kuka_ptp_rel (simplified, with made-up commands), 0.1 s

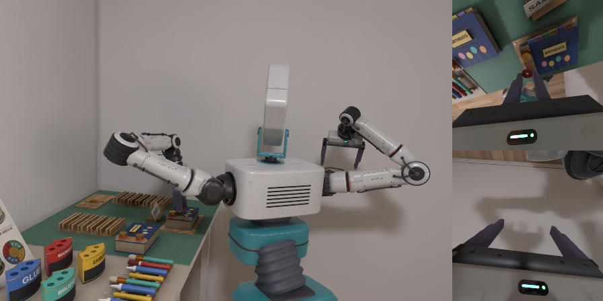R joints 72 135 5 134 -44 109 -120, 152 -390 287, 46 -33 -82, 58 81 0, 128. L joints -4 115 21 132 133 -85 -87, 257 273 103, -16 -17 -97, 75 -66 -1, 29. Torso joints 211. Base. Camera -951 613 561, 91 -39 -17, -38 -92 6

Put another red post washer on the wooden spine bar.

R: PTP_REL {A1 -0.10, A2 0.14, A3 0.25, A4 -0.02, A5 0.18, A6 -0.02, A7 0.03}
L: PTP_REL {A1 -2.24, A2 1.15, A3 1.36, A4 0.52, A5 -0.23, A6 1.14, A7 -2.76}
L: GRIP(1.3)
